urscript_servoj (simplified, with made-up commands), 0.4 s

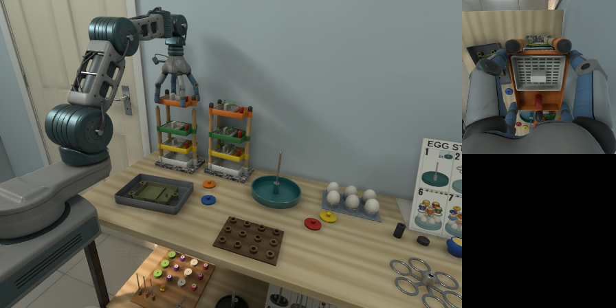R joints 2 -2 29 60 6 92 39, 668 -16 306, 0 0 -100, 70 -71 0, 145, tips 0 -83 160, 80 0 161, 0 81 161, -81 0 161. Torso joints 578. Base. Camera -196 -565 529, 85 30 -42, 35 -93 4
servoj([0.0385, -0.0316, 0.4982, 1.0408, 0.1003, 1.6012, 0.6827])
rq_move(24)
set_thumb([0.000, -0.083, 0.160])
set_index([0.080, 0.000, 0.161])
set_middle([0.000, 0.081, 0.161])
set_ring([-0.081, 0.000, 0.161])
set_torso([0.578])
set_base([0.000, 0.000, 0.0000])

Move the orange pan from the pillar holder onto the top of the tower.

servoj([0.0455, -0.0579, 0.4935, 1.0727, 0.1798, 1.5746, 0.6146])
rq_move(48)
set_thumb([0.000, -0.072, 0.162])
set_index([0.061, 0.002, 0.164])
set_middle([-0.002, 0.062, 0.164])
set_ring([-0.063, 0.002, 0.164])
set_base([0.000, 0.000, -0.0001])
